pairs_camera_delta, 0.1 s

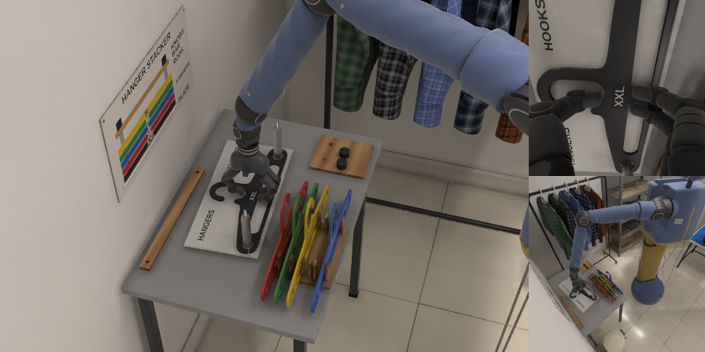R -37 55 2365, 4 71 71, 97 15 -20, 42, tips 0 -33 159, 15 32 160, -15 32 161. Base. Camera 2504, -3 -71 -71

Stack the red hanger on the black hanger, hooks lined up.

position x=+0 y=+0 z=+0 grip=+4 thumb thumb_x=+0 thumb_y=-2 thumb_z=+0 index index_x=+0 index_y=+3 index_z=+0 middle middle_x=+0 middle_y=+2 middle_z=+0 | base forward=+0 left=+0 turn_left=+0.0
